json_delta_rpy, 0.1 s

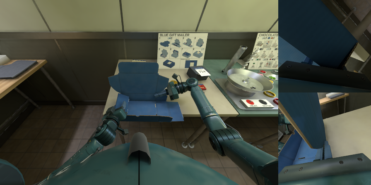R 532 -108 60, -1 92 -40, 100 0 -4, 2. L 453 110 57, 93 -9 -35, -10 88 -47, 52. Base. Head 0 46. Camera 109 0 515, 70 0 -72, 0 -100 0

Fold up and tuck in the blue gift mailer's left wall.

{"right": {"grip": 0.00}, "left": {"position": {"x": 1.1, "y": 1.2, "z": -2.4}, "rotation": {"roll": 1.9, "pitch": 2.7, "yaw": -0.6}, "grip": 0.42}}
